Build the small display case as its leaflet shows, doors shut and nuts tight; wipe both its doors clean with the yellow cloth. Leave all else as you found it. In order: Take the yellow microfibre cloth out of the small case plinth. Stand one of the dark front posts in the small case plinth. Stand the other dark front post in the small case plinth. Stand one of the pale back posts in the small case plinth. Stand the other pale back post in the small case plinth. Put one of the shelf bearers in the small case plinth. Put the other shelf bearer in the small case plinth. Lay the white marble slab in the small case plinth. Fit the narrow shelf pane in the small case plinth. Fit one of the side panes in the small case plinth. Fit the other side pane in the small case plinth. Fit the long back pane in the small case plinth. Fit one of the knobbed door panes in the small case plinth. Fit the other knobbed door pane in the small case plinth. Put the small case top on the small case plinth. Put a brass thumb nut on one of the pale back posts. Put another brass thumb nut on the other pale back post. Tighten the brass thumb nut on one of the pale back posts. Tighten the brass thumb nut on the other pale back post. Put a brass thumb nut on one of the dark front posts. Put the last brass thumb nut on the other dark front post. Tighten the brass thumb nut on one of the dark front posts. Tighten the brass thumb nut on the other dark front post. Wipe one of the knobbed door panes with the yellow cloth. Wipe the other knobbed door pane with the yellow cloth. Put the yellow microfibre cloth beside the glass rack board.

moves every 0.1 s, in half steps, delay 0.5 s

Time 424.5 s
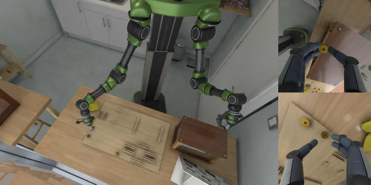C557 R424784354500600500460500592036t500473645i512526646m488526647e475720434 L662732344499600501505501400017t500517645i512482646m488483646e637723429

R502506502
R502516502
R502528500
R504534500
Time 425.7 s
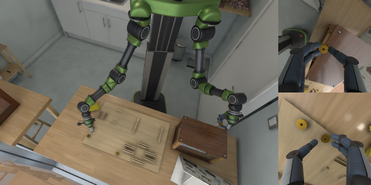C557 R424792354500600500460500592036t500473645i512526646m488526647e474719433 L662731344500600500506500400017t500517645i512482646m488483646e637723429

Rt500510500i500490500m500495500
Rt500504500i500495500m500495500
Rt500505500i500495500m500495500
Rt500503500i500497500m500495500
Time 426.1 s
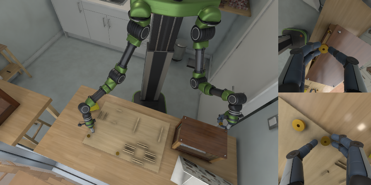C557 R424795354500600500460500592036t500473645i512526646m488526647e473718433 L662731344500600500506500400017t500517645i512482646m488483646e637723429

Rt500501500i500499500m500499500
Rt500506498i500495499m500495499
Rt500513495i500489497m500491497
Rt500514494i500489496m500490496
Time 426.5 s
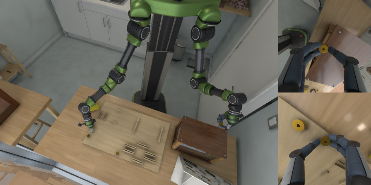C557 R424795354500600500460500592024t500480645i512519647m488521647e473718433 L662731344500600500506500400017t500517645i512482646m488483646e637723429

Rt500511495
Rt500511496i500489496m500490497
hold
Rt500512496i500488496
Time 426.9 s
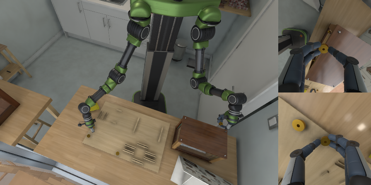C557 R424795354500600500460500592018t500482645i512518647m488518647e473718433 L662731344500600500506500400017t500517645i512482646m488483646e637723429

hold
hold
R500484502t500510496i500490496 L502496498
R500470502t500510497m500491497 L502492496498502500500
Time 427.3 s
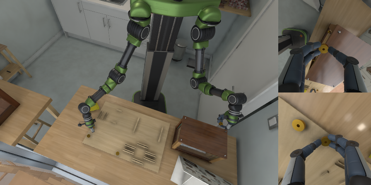C557 R424795354500600500460500592016t500484644i512517646m488517646e473718433 L662731344500600500506500400017t500517645i512482646m488483646e637723429

R500450502i500490497 L500490494
R506438502t500509497m500492497 L500488494
R524438497500496498500i500491497 L500492496500502500500
R548448489502492494500t500509497m500493497
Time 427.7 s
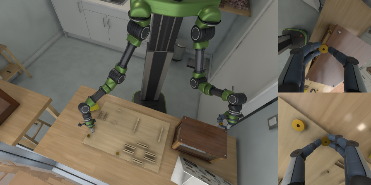C557 R424795354500600500460500592016t500484644i512517646m488517646e473718433 L662731344500600500506500400017t500517645i512482646m488483646e637723429

R578460482506484490500t500508497i500492497m500493498
R601468474508478486500m500494498 L502498502
R627470469510470486500
R645470465512464486500
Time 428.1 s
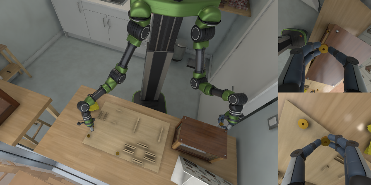C557 R424788354500600500460500592017t500483645i512517647m488517646e474719434 L662730343500600500505500400017t500517645i512482646m488483646e637723428

R655468465512460486500
R653466469512458486500
R635470477512462490500
R610474482510470492500
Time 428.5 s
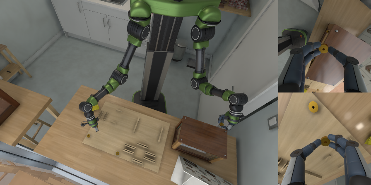C557 R437781351505600503452500588017t500483645i512517646m488517646e478721433 L662730342500600500505500400017t500517645i512482646m488483646e637722428

R570482491506480494500
R536490497
hold
hold
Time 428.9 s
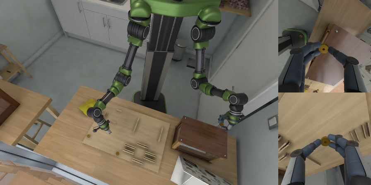C557 R461777346510599512434498575017t500483645i512517646m488517646e485721429 L663730342500600500505500400017t500517645i512482646m488483646e637722428

R500498502
hold
hold
hold
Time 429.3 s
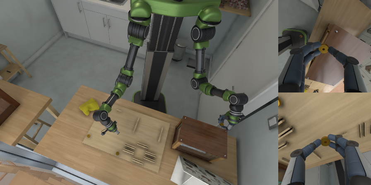C557 R472774344511598517426497567017t500483645i512517646m488517646e489720426 L663730342500600500505500400017t500517645i512482646m488483646e637722428

R498498502
hold
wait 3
R500494502 L500494502
R500482502e500480496 L500482502e500480496
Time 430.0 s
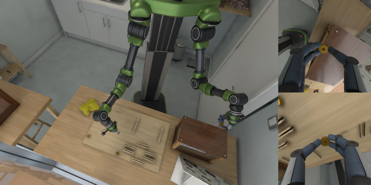C557 R472774344511598517426497567017t500483645i512517646m488517646e489720426 L663730342500600500505500400017t500517645i512482646m488483646e638722428

R500462502e500462496 L500462502e500462496
R500444502e500446496 L500442502e502446494
R502432502e500442496 L500432504e502440492
R502434504e500442496 L500434504e502440494
R502438502e500442496 L500438502e502440496
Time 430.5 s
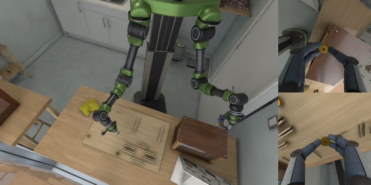C557 R472774344512598517426497567017t500483645i512517646m488517646e489720426 L663730342500600500505500400017t500517645i512482646m488483646e638722428

R500446502e500442496 L500446502e500442498
R500460502e500444496 L500460502e498450502
R500476502
hold
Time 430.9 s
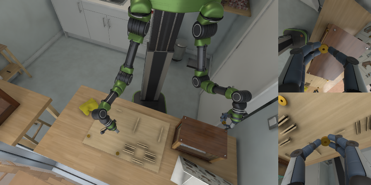C557 R472765344511598517426497567017t500483645i512517646m488517646e488713426 L662721342500600500505500400017t500517645i512482646m488483646e638715427

hold
hold
hold
Lt500493498m500509497 B501505496
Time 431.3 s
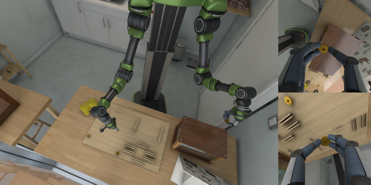C557 R472757344511598517426497567017t500483645i512517646m488517646e489704426 L662713342500600500505500400017t500517645i512482646m488483646e638706427

B505515486
L504498502 B509528475
B513540465
B516550456
R510496500500500502500 Lt500493498i500506498m500507497 B519557450
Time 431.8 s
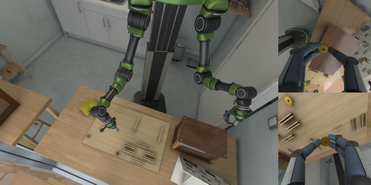C557 R472757344512598517426497567017t500483645i512517646m488517646e489702426 L662712342500600500505500400017t500517645i512482646m488483646e637705428

Li500505498 B520560447
Lt500494498 B520560446
B520557448
B518552453
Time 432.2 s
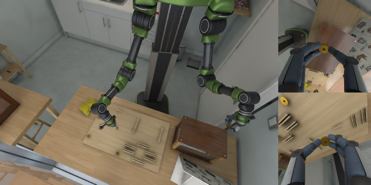C557 R472757348513598516432498573017t500483645i512517646m488517646e495702427 L662712331501600500496500400017t500517645i512483646m488484646e644705420

Lt500492497 B515544460
B511533469
B507521480
Lt500491497i500506498m500508497 B502509492
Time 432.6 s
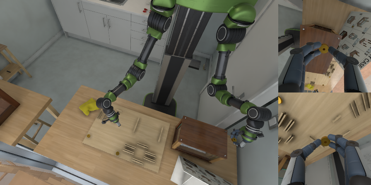C557 R477756355515598514444497583017t500483645i512517646m488517646e510702430 L662713308500600500481500402017t500518645i512483646m488484646e656705400

Li500507498
Lt500490497m500509497
hold
Lt500491497
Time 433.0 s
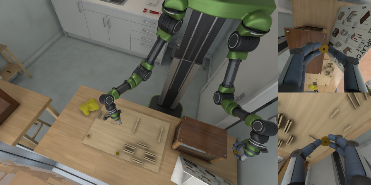C557 R480757359516598512454497589017t500483645i512517646m488517646e522703431 L658713292500600500470500404017t500517645i512483646m488484646e663705383

R504498496 Lm500508497
hold
Lt500492497i500506498
hold
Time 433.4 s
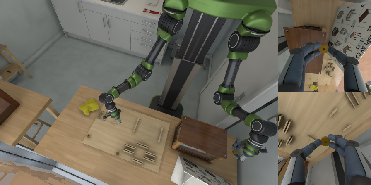C557 R479757360516598511454497589017t500483645i512517646m488517646e523703431 L657712293500600500470500405017t500517645i512483646m488484646e663705381

hold
hold
hold
hold
